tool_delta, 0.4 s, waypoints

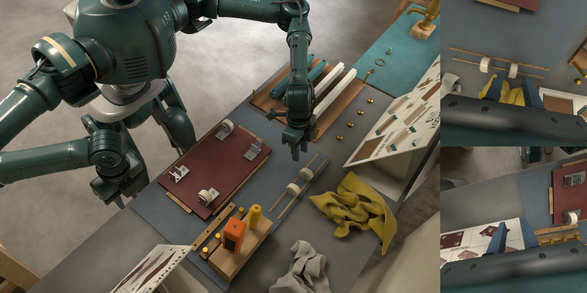R -212 764 393, 0 100 -1, 65 1 76, 28. L 263 853 600, 20 96 -17, 65 0 76, 35. Base. Camera 963, 2 81 59, 100 -2 0

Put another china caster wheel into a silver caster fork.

R500500500 L477503547500497500500 B500500500
